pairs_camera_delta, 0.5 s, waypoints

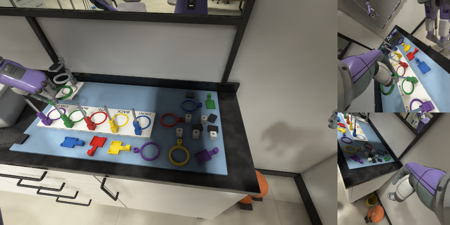R 403 43 353, 0 66 75, -45 -67 59, 17, tips 15 24 124, 15 69 125, 7 43 74, -10 40 66. L -371 -37 488, 3 43 90, -99 -9 8, 3, tips 15 -35 124, 16 -59 125, 6 -45 63, -10 -43 56. Base. Head 6 49. Camera 497, 0 -66 -75

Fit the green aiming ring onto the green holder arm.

R: position x=-1 y=+0 z=-1 rotation rx=+0.0 ry=+0.0 rz=+0.0 thumb thumb_x=+0 thumb_y=+0 thumb_z=+0 index index_x=+0 index_y=+0 index_z=+0 middle middle_x=+0 middle_y=+0 middle_z=+0 ring ring_x=+0 ring_y=+0 ring_z=+0 | L: position x=-2 y=+23 z=+22 rotation rx=+22.3 ry=+1.1 rz=-2.2 grip=-3 thumb thumb_x=+3 thumb_y=-16 thumb_z=-5 index index_x=+2 index_y=+15 index_z=-6 middle middle_x=+0 middle_y=+0 middle_z=+0 ring ring_x=+0 ring_y=+0 ring_z=+0 | base forward=+0 left=+0 turn_left=+0.0 | head pan=-0.1 tilt=-0.2
